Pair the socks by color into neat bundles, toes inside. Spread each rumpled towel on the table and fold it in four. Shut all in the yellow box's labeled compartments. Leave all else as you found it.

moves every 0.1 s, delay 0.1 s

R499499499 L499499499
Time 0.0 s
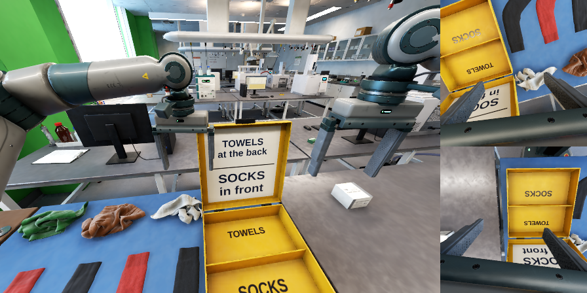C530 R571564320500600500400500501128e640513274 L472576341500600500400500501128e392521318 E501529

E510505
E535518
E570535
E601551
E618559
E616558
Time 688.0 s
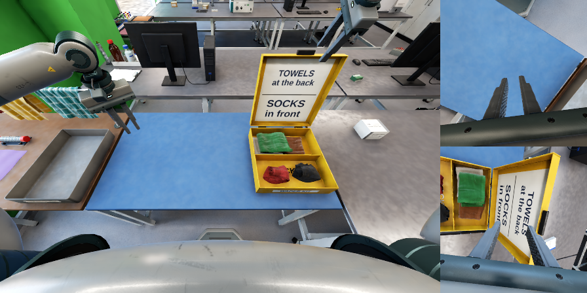C555 R592565405500590544501456590056e633524303 L413610341500600500421500438024e347554289 E500554

R501501539505500499500
R501504537
R500507534504500500500
R500508531503500500500
R500507521
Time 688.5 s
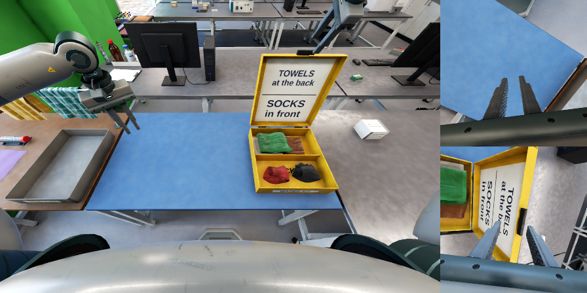C555 R592566422499587549500451587056e624525312 L413610341500600500421500438024e347554289 E500554

R501503511
hold
hold
hold
hold
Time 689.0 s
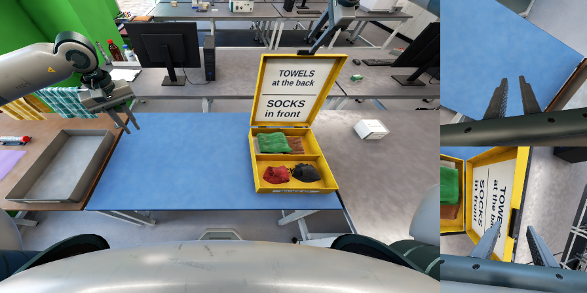C555 R593568426500587550500450587056e623526313 L413610341500600500421500438024e347554289 E500554

R500503500
R501507503
R501511505
R502513507
R501516508
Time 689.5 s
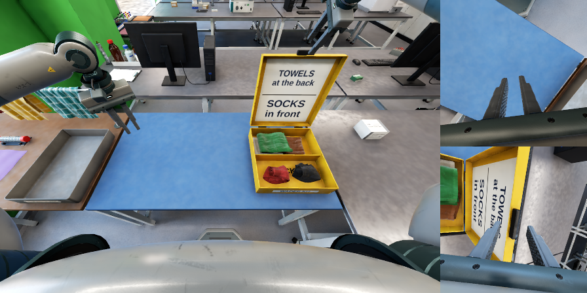C555 R593571427500587550500450587056e622528315 L413610341500600500421500438024e347554289 E500554

R501518509
R501520509
R502519510
R502518509
R503517508
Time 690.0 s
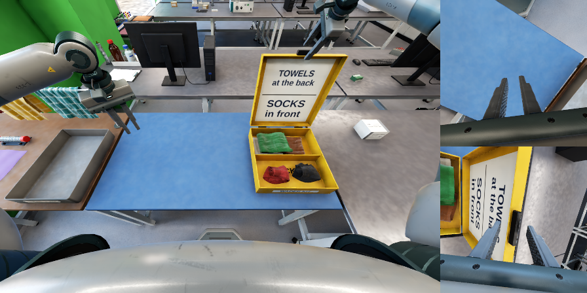C555 R593579432500587550500450587056e620532318 L413610341500600500421500438024e347554289 E500554

R502514506
R501511505501501500500
R501507503
hold
hold
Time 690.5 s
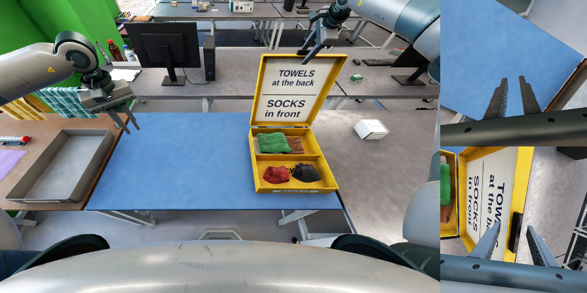C555 R594584435500587550501450587056e618534319 L413610341500600500421500438024e347554289 E500554

hold
R499498494500500500492
R499498490501500500500
R500498486501499499497
R501498483
